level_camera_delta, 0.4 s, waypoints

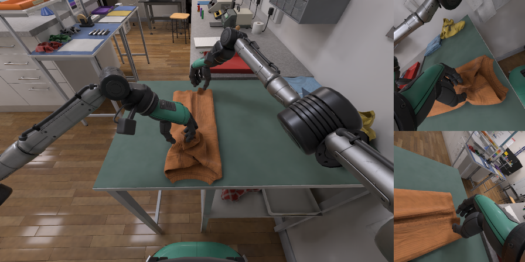R 13 369 566, -2 100 2, -80 -3 60, 27, tips 15 26 124, 21 68 125, 4 68 125, -13 68 122, -28 70 109. L -48 362 284, 4 100 1, -97 4 -23, 27, tips 15 -26 125, 21 -68 125, 4 -68 125, -13 -68 121, -28 -71 109. Base. Head 0 44. Camera 1328, 0 76 65, 100 0 0

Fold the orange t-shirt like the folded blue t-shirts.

R523476450499507500505t500497500i500503500m500503500r500503500l500503500 L481481504500480500505t500503500i500497500m500497500r500497500l500498500 B500500500
